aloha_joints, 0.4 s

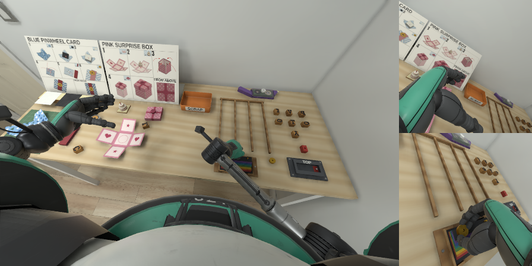R joints 6 13 -49 107 -26 -103 91, 353 -78 47, 1 0 -100, 68 -74 0, 18, tips 14 30 123, 24 64 125, 6 64 125, -10 43 56, -22 41 51. L joints -32 14 43 130 91 -57 21, 349 322 285, 43 -84 -34, -90 -44 -4, 96, tips 15 12 123, 21 -106 124, 4 -106 125, -13 -107 122, -28 -104 102. Torso joints 373. Base. Camera 80 9 618, 55 7 -84, 12 -99 0
[-0.558, 0.236, 0.749, 2.273, 1.582, -0.988, 0.359, 1.00, 0.015, 0.012, 0.123, 0.021, -0.106, 0.124, 0.004, -0.106, 0.125, -0.013, -0.107, 0.122, -0.028, -0.104, 0.102, 0.106, 0.226, -0.852, 1.874, -0.446, -1.800, 1.584, 0.19, 0.014, 0.030, 0.123, 0.024, 0.064, 0.125, 0.006, 0.064, 0.125, -0.010, 0.043, 0.056, -0.022, 0.041, 0.051, 0.373, 0.000, 0.000, 0.000]

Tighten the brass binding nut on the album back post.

[-0.557, 0.237, 0.749, 2.272, 1.583, -0.989, 0.360, 1.00, 0.015, 0.012, 0.123, 0.021, -0.106, 0.124, 0.004, -0.106, 0.125, -0.013, -0.107, 0.122, -0.028, -0.104, 0.102, 0.115, 0.194, -0.852, 1.840, -0.466, -1.840, 1.615, 0.03, 0.017, 0.045, 0.119, 0.022, 0.056, 0.122, 0.006, 0.058, 0.122, -0.010, 0.043, 0.056, -0.021, 0.041, 0.051, 0.373, 0.000, 0.000, 0.000]
